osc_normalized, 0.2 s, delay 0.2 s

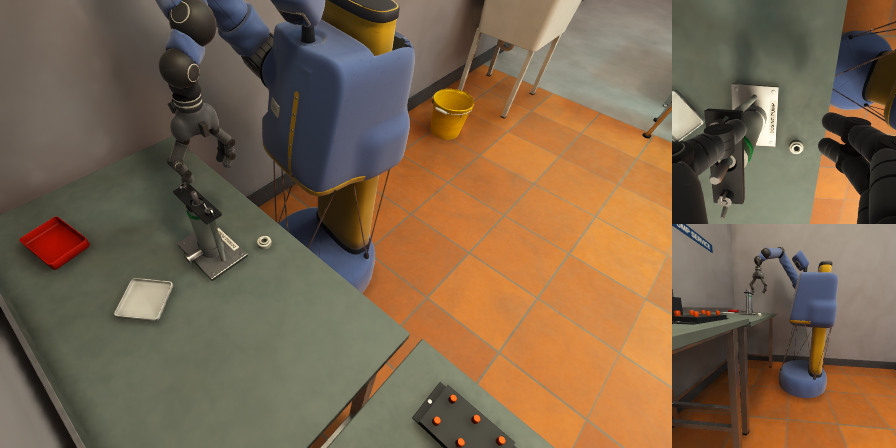R 482 154 1029, 0 -1 -100, -99 -15 0, 81, tips 0 -53 176, 15 50 178, -15 50 178. Base. Camera 705 942 1697, -42 -50 -76, -79 61 4

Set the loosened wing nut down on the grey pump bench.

[0.112, 0.105, -0.002, 0.000, 0.000, 0.000, -0.06, 0.000, 0.000, 0.000, 0.000, 0.000, 0.000, 0.000, 0.000, 0.000, 0.000, 0.000, 0.000]
